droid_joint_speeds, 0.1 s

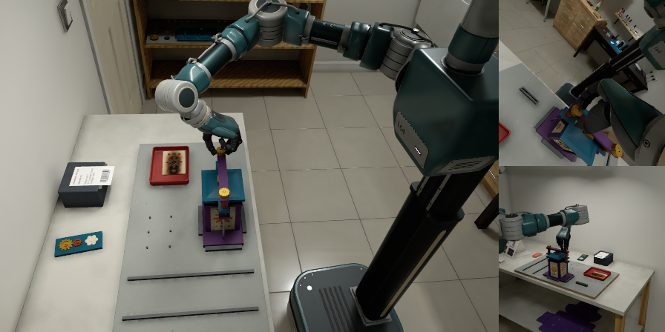R joints 94 33 -106 77 118 -108 -143, 496 -165 236, -1 1 -100, -99 -13 1, 22, tips 15 26 124, 24 64 125, 6 62 125, -10 40 66, -22 39 59. Torso joints 785. Base. Camera 609 552 916, -18 -68 -71, -98 20 6

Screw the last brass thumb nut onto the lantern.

[0.04, 0.29, -0.07, -0.09, 0.66, 0.52, 1.30, 0.96, 0.000, 0.045, -0.012, 0.000, -0.019, -0.001, 0.000, -0.024, -0.010, 0.000, 0.000, 0.000, 0.000, 0.000, 0.000, -0.002, 0.000, 0.000, 0.00]
